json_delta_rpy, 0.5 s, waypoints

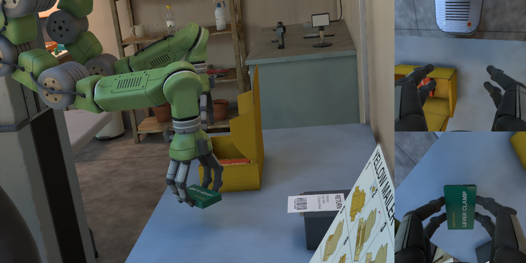R 436 -284 82, 1 -1 -100, 61 79 0, 50, tips 18 -33 146, 18 34 146, -18 33 146, -18 -33 146. L 360 156 105, 0 -16 -99, -4 99 -16, 99, tips 18 58 147, 18 -58 147, -18 -57 147, -18 58 147. Base. Camera 745 -1393 594, -24 92 -30, 97 21 -13

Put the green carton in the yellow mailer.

{"right": {"position": {"x": -1.7, "y": 151.9, "z": 26.3}, "rotation": {"roll": 0.5, "pitch": 0.2, "yaw": 34.3}, "grip": 0.28, "thumb": {"thumb_x": 0.0, "thumb_y": 16.0, "thumb_z": -3.7}, "index": {"index_x": 0.0, "index_y": -23.9, "index_z": -6.7}, "middle": {"middle_x": 0.0, "middle_y": -22.9, "middle_z": -6.3}, "ring": {"ring_x": 0.0, "ring_y": 22.6, "ring_z": -5.8}}, "left": {"position": {"x": 46.2, "y": 22.8, "z": -8.3}, "rotation": {"roll": -10.0, "pitch": -0.5, "yaw": 0.6}, "grip": 0.80, "thumb": {"thumb_x": 0.0, "thumb_y": 0.4, "thumb_z": -0.1}, "index": {"index_x": 0.0, "index_y": -0.7, "index_z": -0.1}, "middle": {"middle_x": 0.0, "middle_y": -0.6, "middle_z": -0.1}, "ring": {"ring_x": 0.0, "ring_y": 0.7, "ring_z": -0.1}}, "base": {"forward": 0.2, "left": 0.0, "turn_left": 0.0}}
